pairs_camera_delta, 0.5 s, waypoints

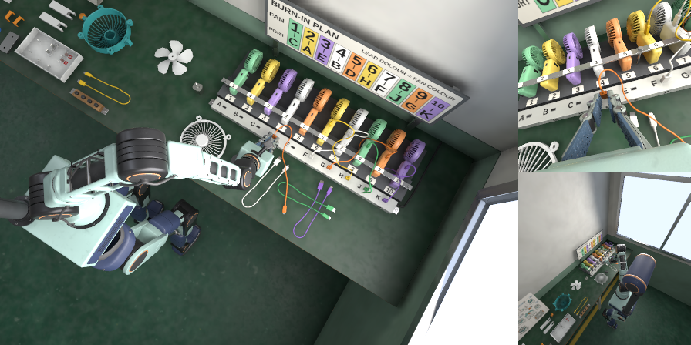R 43 -111 1210, 38 -45 81, 85 52 -11, 15. Base. Camera 1232, -1 -20 -98

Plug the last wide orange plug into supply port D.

grip=-15 | base forward=+0 left=+0 turn_left=+0.0
